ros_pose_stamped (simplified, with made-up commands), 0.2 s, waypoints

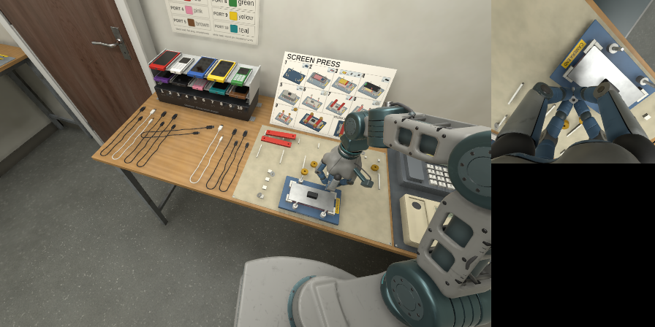R 439 -60 64, 0 0 -100, 27 96 0, 10, tips 0 -14 157, 15 0 157, 0 15 157, -14 0 157. Base. Camera 13 173 690, 59 8 -80, 13 -99 0
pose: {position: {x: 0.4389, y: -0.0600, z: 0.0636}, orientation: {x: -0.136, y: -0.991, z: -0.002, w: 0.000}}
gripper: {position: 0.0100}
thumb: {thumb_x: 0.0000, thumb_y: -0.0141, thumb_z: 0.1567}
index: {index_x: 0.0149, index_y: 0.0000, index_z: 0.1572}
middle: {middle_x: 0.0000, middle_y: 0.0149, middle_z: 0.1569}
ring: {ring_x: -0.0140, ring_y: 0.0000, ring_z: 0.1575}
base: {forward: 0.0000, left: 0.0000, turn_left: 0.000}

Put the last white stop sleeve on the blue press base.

pose: {position: {x: 0.4389, y: -0.0600, z: 0.0530}, orientation: {x: -0.136, y: -0.991, z: -0.002, w: 0.001}}
gripper: {position: 0.0000}
thumb: {thumb_x: 0.0000, thumb_y: -0.0077, thumb_z: 0.1535}
index: {index_x: 0.0025, index_y: 0.0000, index_z: 0.1511}
middle: {middle_x: 0.0000, middle_y: 0.0031, middle_z: 0.1502}
ring: {ring_x: -0.0020, ring_y: 0.0000, ring_z: 0.1511}
